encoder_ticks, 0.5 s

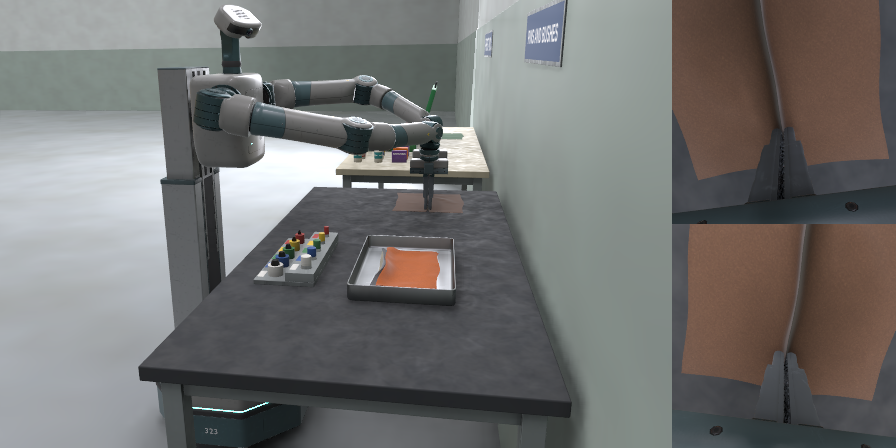R joints 78 -8 -83 46 75 -88 -36, 707 109 13, 0 0 -100, 100 1 0, 2. L joints 95 37 -116 77 99 -68 -52, 706 308 13, 1 0 -100, -100 -1 -1, 2. Torso joints 662. Base. Camera 745 -1944 534, -17 95 -28, 99 17 -1
2934,1954,1109,2577,2898,1044,1635,2,3125,2468,731,2922,3176,1273,1452,2,662,0,0,2048

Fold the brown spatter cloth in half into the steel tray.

2958,1962,1124,2603,2906,1013,1650,1,3153,2477,743,2937,3186,1240,1456,1,662,0,0,2048
